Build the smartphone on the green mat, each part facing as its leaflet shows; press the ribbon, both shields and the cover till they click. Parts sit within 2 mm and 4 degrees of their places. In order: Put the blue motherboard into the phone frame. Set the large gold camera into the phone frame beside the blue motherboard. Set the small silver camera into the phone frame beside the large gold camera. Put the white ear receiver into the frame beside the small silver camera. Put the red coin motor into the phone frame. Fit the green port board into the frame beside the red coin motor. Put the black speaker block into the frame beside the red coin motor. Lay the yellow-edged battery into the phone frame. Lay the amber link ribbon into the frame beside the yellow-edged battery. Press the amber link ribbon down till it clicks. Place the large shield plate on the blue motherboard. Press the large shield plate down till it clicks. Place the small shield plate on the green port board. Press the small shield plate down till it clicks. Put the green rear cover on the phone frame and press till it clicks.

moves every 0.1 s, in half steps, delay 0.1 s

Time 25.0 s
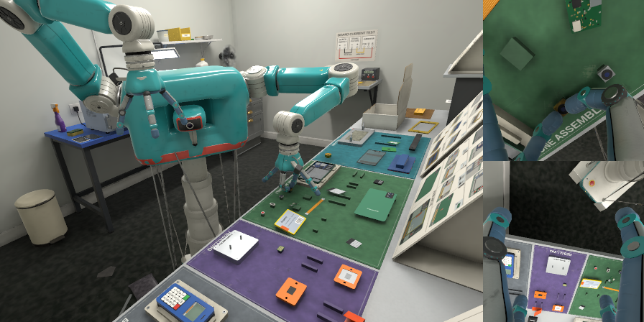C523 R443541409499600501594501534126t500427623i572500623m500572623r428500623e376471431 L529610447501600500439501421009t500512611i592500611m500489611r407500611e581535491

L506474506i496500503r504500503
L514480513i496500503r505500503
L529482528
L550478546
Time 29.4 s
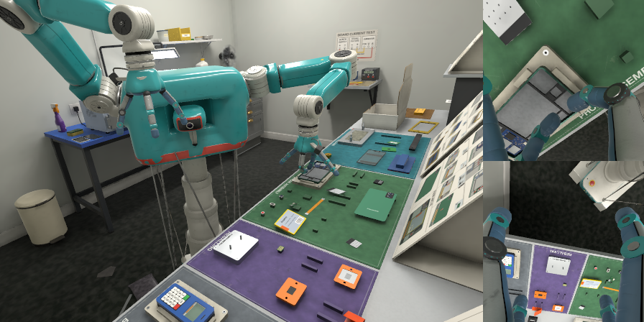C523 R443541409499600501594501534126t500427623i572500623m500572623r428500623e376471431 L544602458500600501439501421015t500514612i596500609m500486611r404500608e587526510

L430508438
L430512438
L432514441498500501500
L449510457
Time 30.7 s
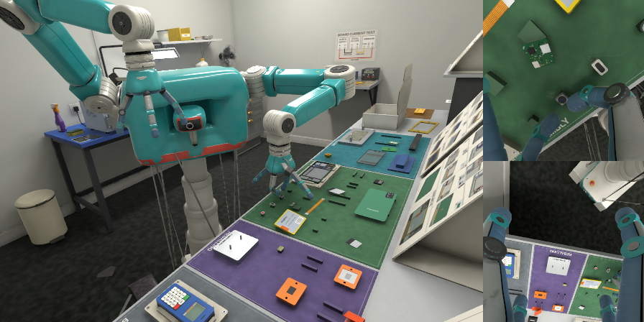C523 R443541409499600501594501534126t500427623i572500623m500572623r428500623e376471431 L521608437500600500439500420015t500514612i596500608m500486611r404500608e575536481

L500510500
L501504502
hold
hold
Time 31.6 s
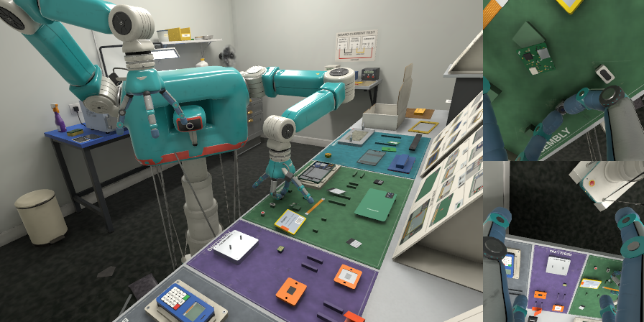C523 R443541409499600501594501534126t500427623i572500623m500572623r428500623e376471431 L521611436500600500439500421007t500510612i596500608m500490612r404500608e575537480

Li496500503m500504496r503500503
Li495500504r504500504
L498496501t500498498i495500504r505500504
L498490501i496500503m500503498
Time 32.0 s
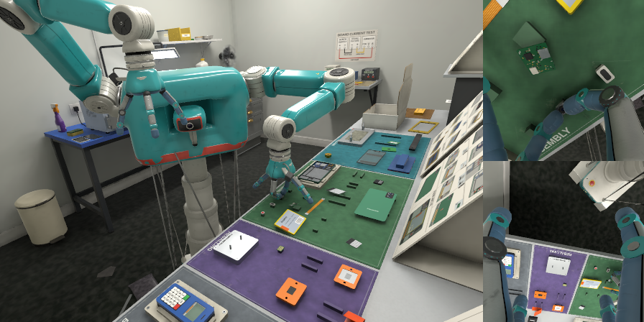C523 R443541409499600501594501534126t500427623i572500623m500572623r428500623e376471431 L521611436501600500439500421006t500510611i593500611m500490611r405500610e575537480

L498480501i496500503r502500502
L502474504i496500503r504500503
L511476512
L524482523r502500501
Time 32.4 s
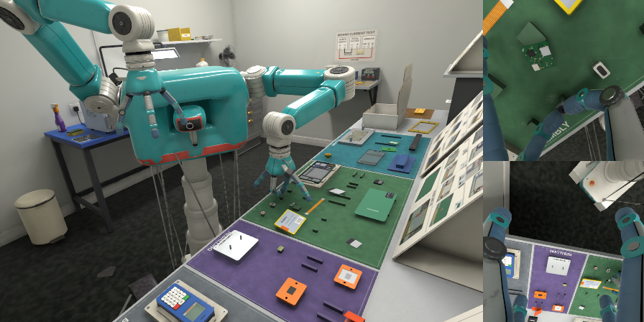C523 R443541409499600501594501534126t500427623i572500623m500572623r428500623e376471431 L521607436501600500439500420006t500510611i589500614m500490611r409500613e575535481

L547482545i498500501r501500501
Re500498500 L566478564r502500501e544468581
L576478573
L577482575r500500499
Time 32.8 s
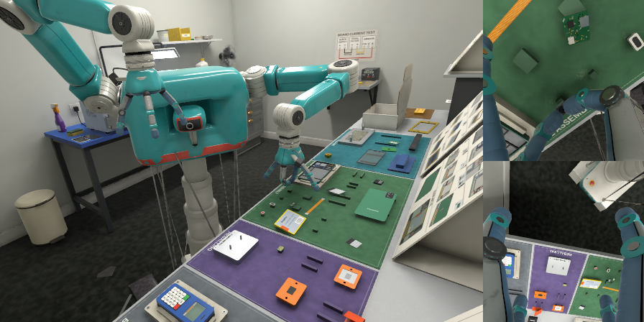C523 R443541409499600501594500534126t500427623i572500623m500572623r428500623e376471431 L531604445500600500439500420006t500510611i586500616m500490611r412500615e582531493

L577490572r500500499
L577496572
L578502574
L578506574
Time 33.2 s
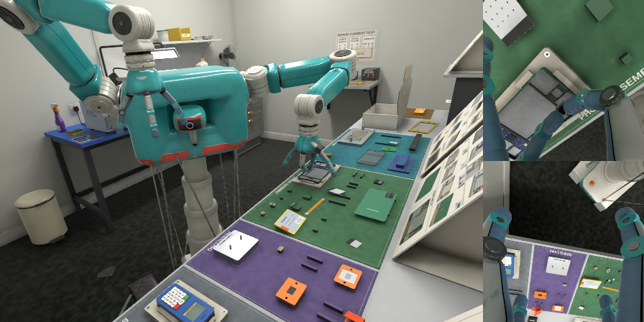C523 R443541409499600501594501534126t500427623i572500623m500572623r428500623e376471431 L548601461500600500439500420006t500510611i586500616m500490611r414500615e588525517

L577512575502500499500
L572516570
L554514550
L534508529
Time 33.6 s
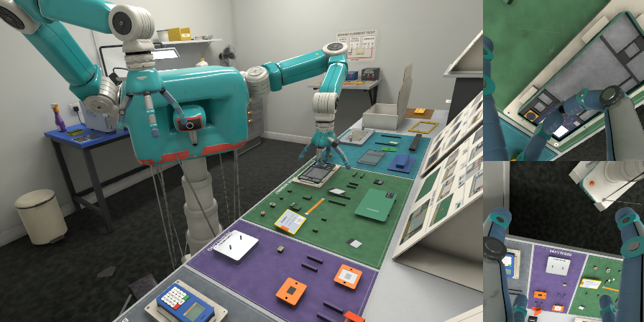C523 R443541409499600501594501534126t500427623i572500623m500572623r428500623e376471431 L565604477500600500439500420006t500510611i586500616m500490611r414500615e587519538

L515502515
hold
hold
hold
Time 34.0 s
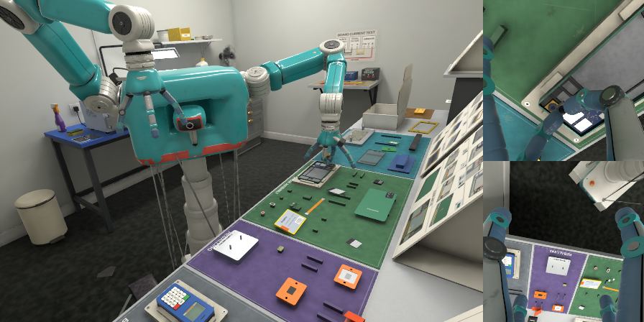C523 R443541409499600501594501534126t500427623i572500623m500572623r428500623e376471431 L569606481500600500440500420006t500510611i586500616m500490611r414500615e586518543

L501506497499498503500
L501514497498498505500
L502514499
L500510500
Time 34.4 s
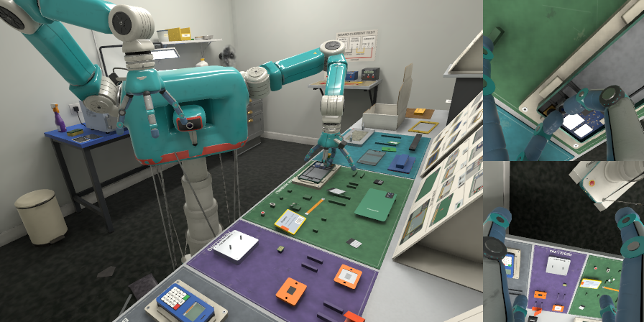C523 R443541409499600501594501534126t500427623i572500623m500572623r428500623e376471431 L569608481498600500440498420006t500510611i586500616m500490611r414500615e586518542

L498504501498500501500
hold
hold
hold
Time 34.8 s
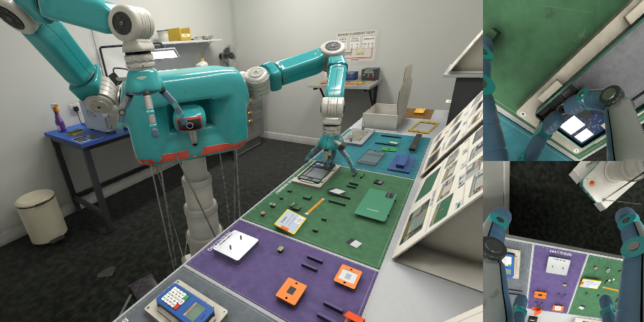C523 R443541409499600501594501534126t500427623i572500623m500572623r428500623e376471431 L569609481497600499440497420006t500510611i586500616m500490611r414500615e586519542

hold
L501498502
hold
hold
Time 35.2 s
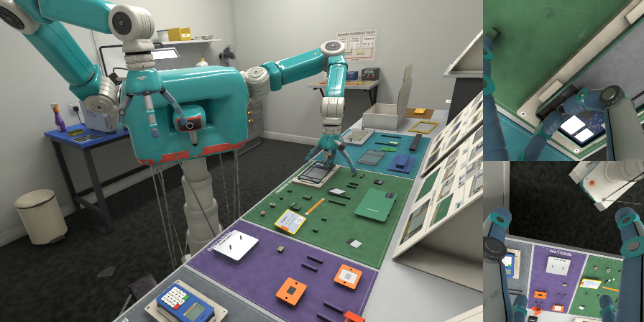C523 R443541409499600501594501534126t500427623i572500623m500572623r428500623e376471431 L569609481497600499440498420006t500510611i586500616m500490611r414500615e586519542

hold
Lt500499499m500501500
Lt500499500m500501500
L501496502t500502500m500498500
L501492502t500503500m500497500
L498484501t500504500i501500500m500496500r499500500
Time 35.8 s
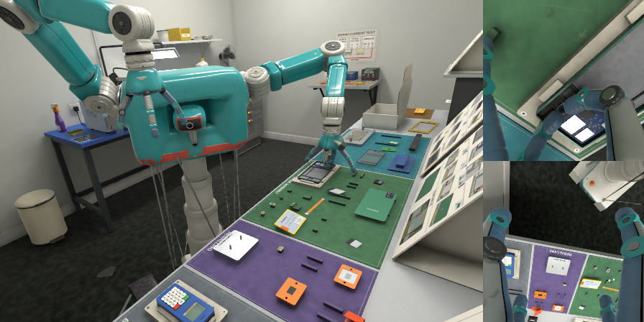C523 R443541409499600501594501534126t500427623i572500623m500572623r428500623e376471431 L569609481497600499440498420007t500510611i586500616m500490611r414500615e586519542

L496476500i505500497r495500497
L488480491t500501500i507500495r493500495
L476486477i507500495
L453486455i506500495r495500497
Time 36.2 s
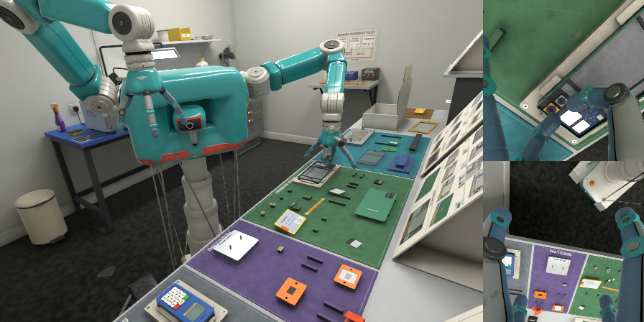C523 R443541409499600501594501534126t500427623i572500623m500572623r428500623e376471431 L568605480497600499440497420014t500514611i590500614m500487611r410500613e586518542

L433484434499502498500e515520422
L422484426498502496500r497500498e510522401
L422486426i503500497e502524394
L423490428499500498500i503500497
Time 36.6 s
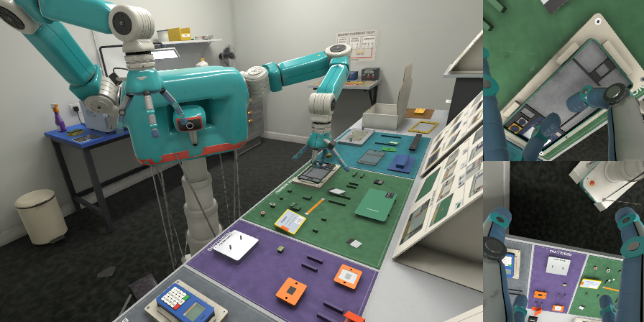C523 R443541409499600501594501534126t500427623i572500623m500572623r428500623e376471431 L555603467499600499439498420014t500514611i594500611m500486611r404500609e589522527

L422494426
L422498426499500498500
L422502426498500496500
L422506426
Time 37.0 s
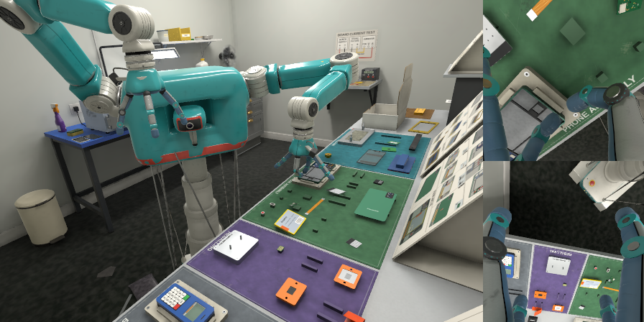C523 R443541409499600501594501534126t500427623i572500623m500572623r428500623e376471431 L538602451500600499439499421014t500514611i593500611m500486611r403500608e585528502

L423510428499500498500
L423512428499500498500e440520405
L425514433499500498500e436518414
L444512451e450516441
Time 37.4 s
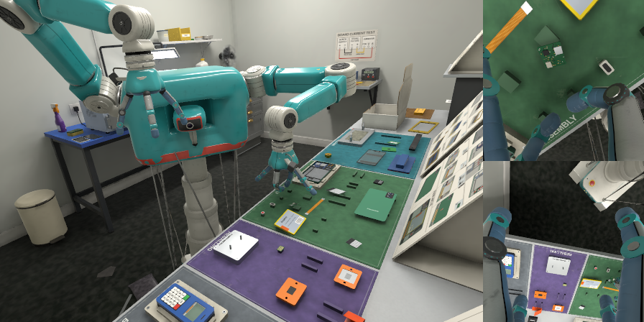C523 R443541409499600501594501534126t500427623i572500623m500572623r428500623e376471431 L521605434502600498439500421014t500514611i593500611m500486611r403500608e574534480

L467508472
L486500487497500499500
hold
hold
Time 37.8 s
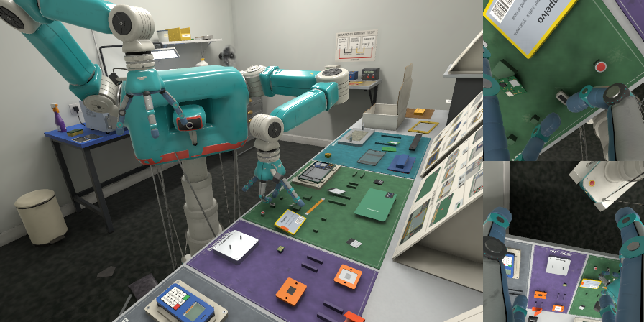C523 R443541409499600501594501534126t500427623i572500623m500572623r428500623e376471431 L513607426503600498439500421014t500514611i593500611m500486611r403500608e566536471

hold
L501508502496500497500
L500518500494502494500
L500518500495502496500
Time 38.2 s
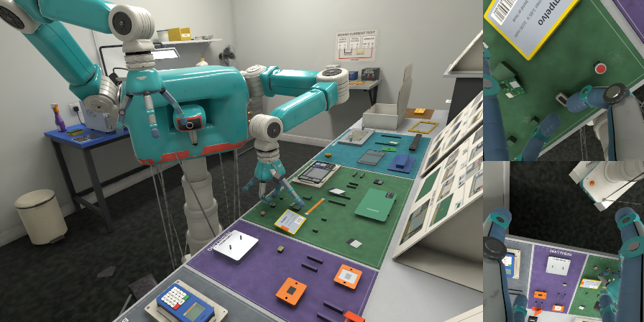C523 R443541409499600501594501534126t500427623i572500623m500572623r428500623e376471431 L513608426504600496439500420014t500514611i593500611m500486611r403500608e566536471

L501512502
hold
hold
L498498501
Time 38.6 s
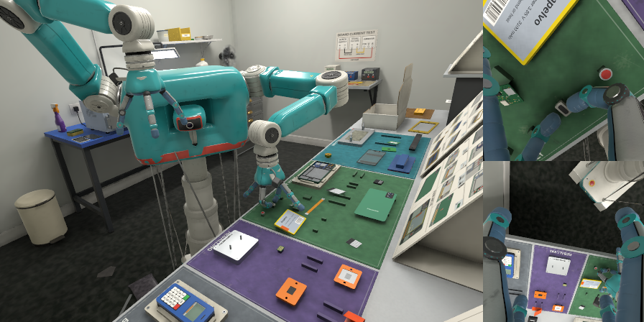C523 R443541409499600501594501534126t500427623i572500623m500572623r428500623e376471431 L513611426506600494439499421014t500514611i593500611m500486611r403500608e566538470

hold
Lt500496500i503500497m500504500
Lt500495500m500505500
Lt500495500
Lt500495500m500505500
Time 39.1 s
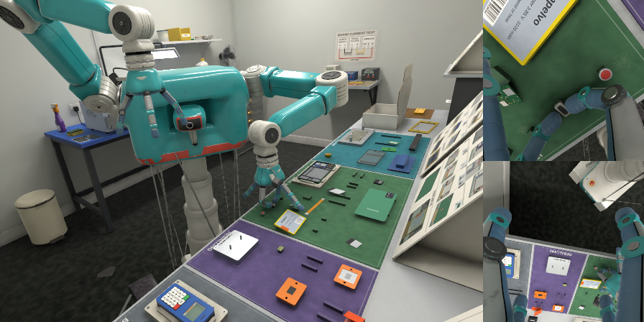C523 R443541409499600501594501534126t500427623i572500623m500572623r428500623e376471431 L513611426506600494439499421009t500511611i593500611m500489611r403500608e566538470

Lt500495500m500505500
Lt500499498i503500497m500502498
L501498502t500498497i501500499m500504496r503500502
L501496502i499500500r504500503
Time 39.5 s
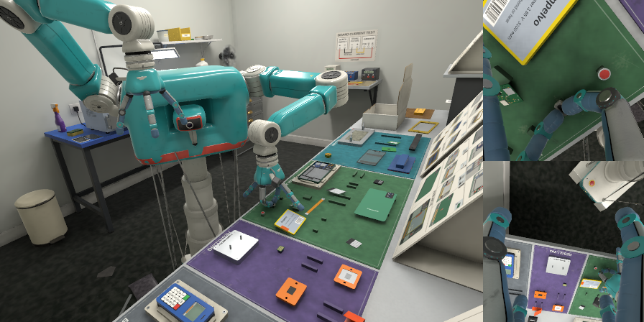C523 R443541409499600501594501534126t500427623i572500623m500572623r428500623e376471431 L513611426506600494439499421004t500508612i593500612m500491612r403500608e566538470

L500490500t500498498r504500503
L498480501i499500500m500503498r505500504
L502474504
L511478512r504500503
